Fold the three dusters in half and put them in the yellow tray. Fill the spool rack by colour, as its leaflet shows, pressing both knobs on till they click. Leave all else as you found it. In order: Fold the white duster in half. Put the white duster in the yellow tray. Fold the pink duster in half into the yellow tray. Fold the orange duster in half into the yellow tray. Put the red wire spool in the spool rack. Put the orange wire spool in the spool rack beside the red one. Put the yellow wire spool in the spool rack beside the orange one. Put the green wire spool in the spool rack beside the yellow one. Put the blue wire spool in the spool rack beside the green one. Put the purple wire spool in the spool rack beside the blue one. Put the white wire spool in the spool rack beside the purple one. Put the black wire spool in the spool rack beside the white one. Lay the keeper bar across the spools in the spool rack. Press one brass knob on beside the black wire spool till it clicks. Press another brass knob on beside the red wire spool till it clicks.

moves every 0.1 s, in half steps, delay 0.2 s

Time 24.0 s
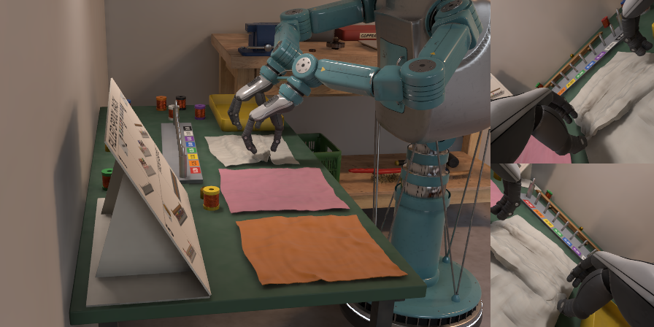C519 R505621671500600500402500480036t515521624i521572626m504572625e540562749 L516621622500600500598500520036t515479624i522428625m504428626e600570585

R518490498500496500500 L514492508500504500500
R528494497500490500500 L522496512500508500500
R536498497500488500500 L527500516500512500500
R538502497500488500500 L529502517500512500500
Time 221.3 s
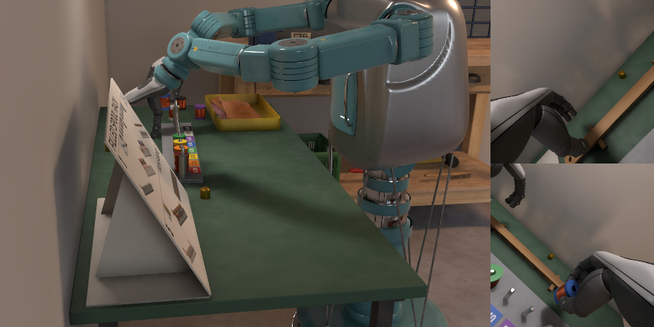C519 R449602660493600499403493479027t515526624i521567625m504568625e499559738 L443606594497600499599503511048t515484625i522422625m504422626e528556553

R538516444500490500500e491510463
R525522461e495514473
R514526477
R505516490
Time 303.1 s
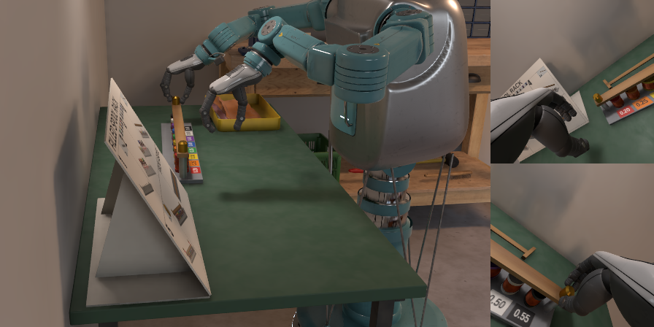C519 R451609692483598497402483497021t515526625i522562626m504562625e515561761 L493595578494600498591506540047t515484625i521422625m505422626e556554525

Rt500493500
hold
hold
hold
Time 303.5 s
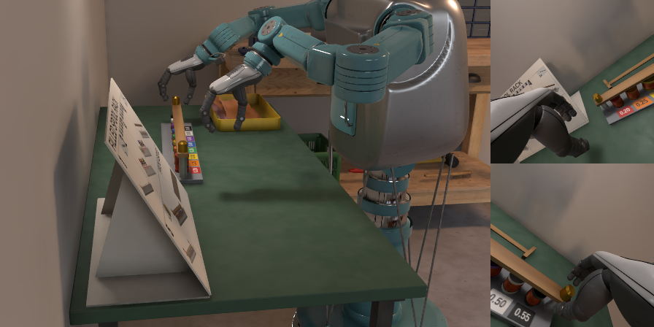C519 R452609692483598497402483497046t515515625i522577626m504576626e515561761 L493595578494600498591506540047t515484625i521422625m505422626e556554525

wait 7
R500498500
R500490500
R498480501
R498468501
R500462500
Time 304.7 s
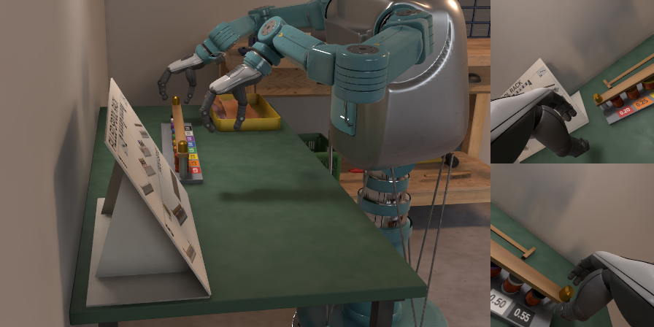C519 R452608692483598497402483497047t515515625i522578626m504577626e515560761 L493595578494600498591506540047t515484625i521422625m505422626e556554525

R508460502
R516460507501500497500
R529468513501502494500
R537478515500502493500
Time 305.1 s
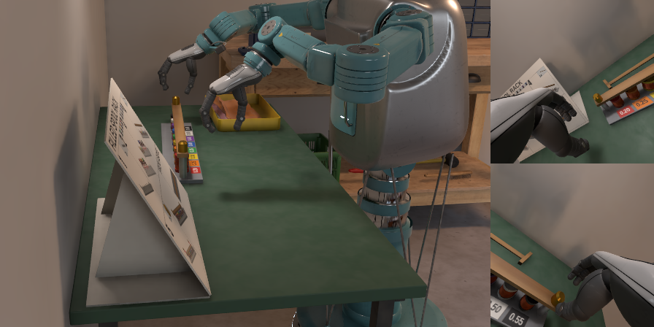C519 R453600692483598497402483497047t515515625i522578626m504577626e515558761 L493595578494600498591506540047t515484625i521422625m505422626e556554525

R543486516500502493500
R544490518502504492500
R544492518502504492500
R543492516502502492500
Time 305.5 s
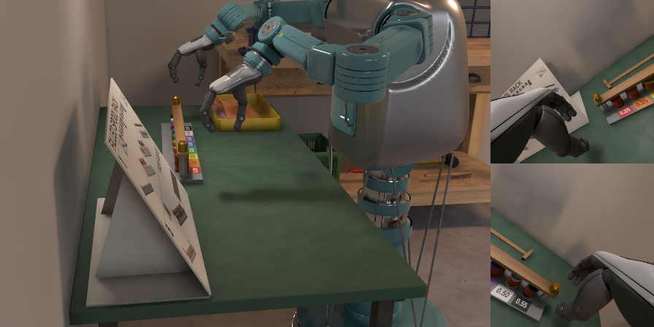C519 R461596695488599498401488499047t515515625i522578626m504577626e517555765 L493595578494600498591506540047t515484625i521422625m505422626e556554525

R539494514502502492500
R532494511
R524496509500502496500
R516496507
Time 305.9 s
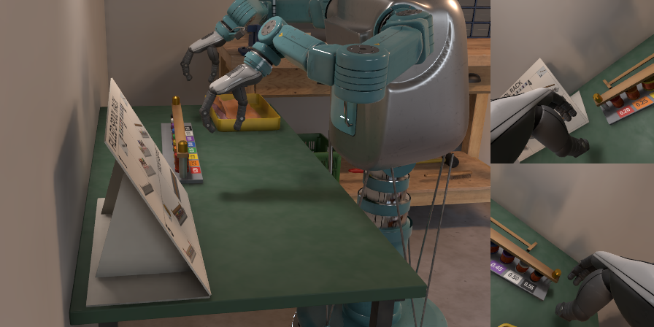C519 R470594698493600500400493501047t515515625i522578626m504577626e521553768 L493595578494600498591506540047t515484625i521422625m505422626e556554525

R508498505501500497500
hold
hold
hold
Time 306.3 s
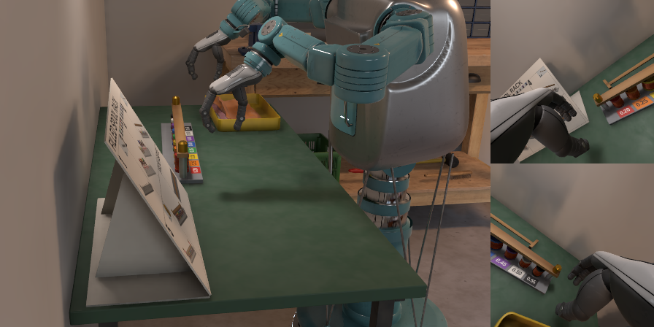C519 R473594700495600500400495501047t515515625i522578626m504577626e523553770 L493595578494600498591506540047t515484625i521422625m505422626e556554525

R502498499t501496500i500504500m501505500 L500498500t500506500i500495501m500495500
R502496499501500502500t501491500i500509500m501511500 L500496500t500511500i500489501m500489500
R500492500500500504500t500485500i499514500m500515500 L503490501499500503500t500516500i500484500m500485500
R501488502500500504500t500483500i499517500m500517500 L503486501498500504500t500518500i500483500m500483500
R502484503500500504500t500482499i500515500m500518499e504488502 L506482501497500507500t500518498i500486499m500482499
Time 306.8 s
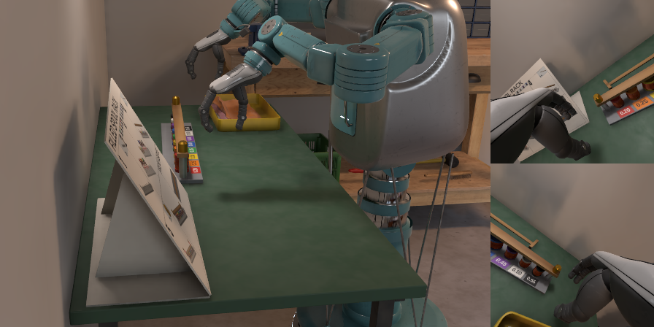C519 R473593699494600500400494501059t515510625i522584626m504584626e523552769 L493594578494600498591506540061t515491625i521415626m504415626e556553525

R504482502500500507500t500486498i500511499m500514499 L506480501497500507500t500513498i500490499
R504478502500500507500i500507498 L506476501497500507500i500493498
R504478502500500507500 L506476501497500507500i500496499
R501476502501500509500 L506474501497500507500
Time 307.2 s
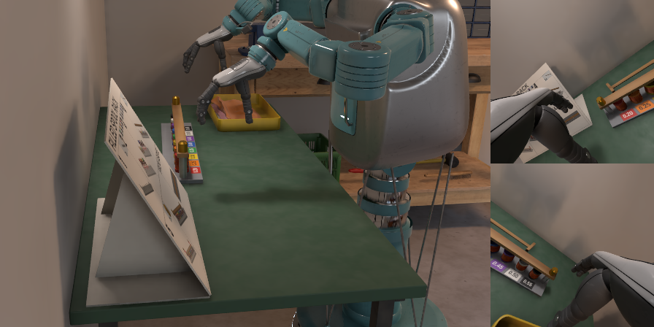C519 R473590700490599500401490501096t515490624i521603625m504604625e523551770 L494590578490599496591511540096t515511623i521397625m504395625e556552525

R504476502501500509500 L506474501497500507500
R504478502500500507500 L506476501497500507500
R504480502500500507500 L506478501496500505500
R501482502 L503482501496500505500
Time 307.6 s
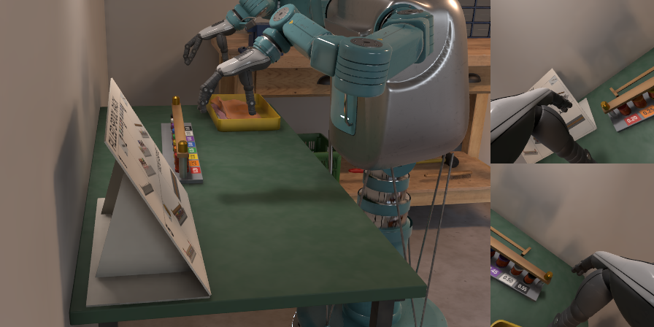C519 R474585700484599500401484501096t515488623i521601626m504606625e524550771 L495585578485599494590516540096t515513623i521394624m504394625e556551525

R501486502500500504500 L503486501498502504500
R500490500 L503490501499500503500
R502494499499500503500 L503492501499500503500
hold
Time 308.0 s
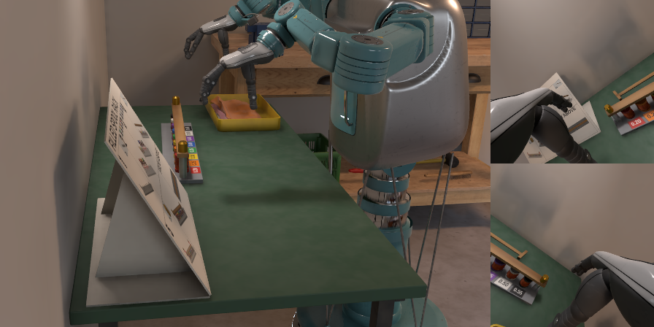C519 R474581701480598500402480501096t515488623i521601626m504606625e525549772 L495581578482598492590520539096t515513623i521394624m504394625e556549525

hold
hold
hold
hold
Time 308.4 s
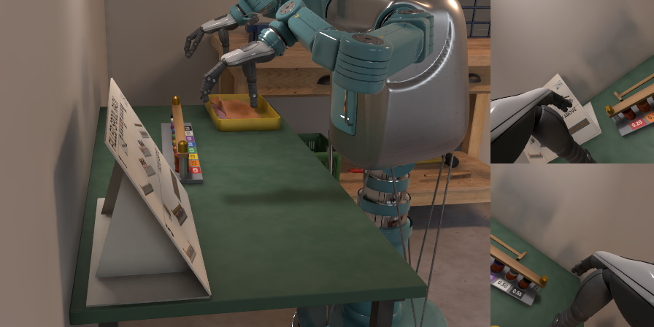C519 R474581701479598500402479501096t515488623i521601626m504606625e525549772 L496580578481598492590521539096t515513623i521394624m504394625e556549525

hold
hold
hold
hold
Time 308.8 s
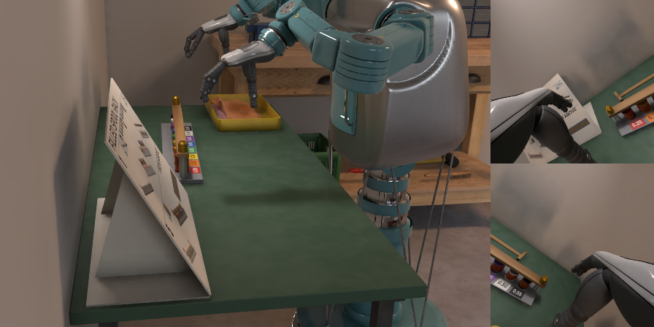C519 R474581701479598500402479501096t515488623i521601626m504606625e525549772 L496581578481598492590521539096t515513623i521394624m504394625e556549525

hold
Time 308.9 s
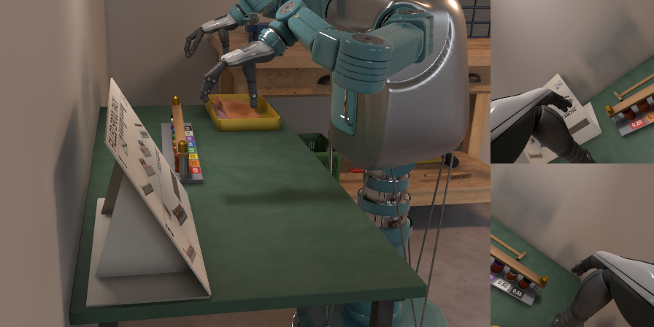C519 R474581701479598500402479501096t515488623i521601626m504606625e525549772 L496581578481598492590521539096t515513623i521394624m504394625e556549525

hold
hold
hold
hold
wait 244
done
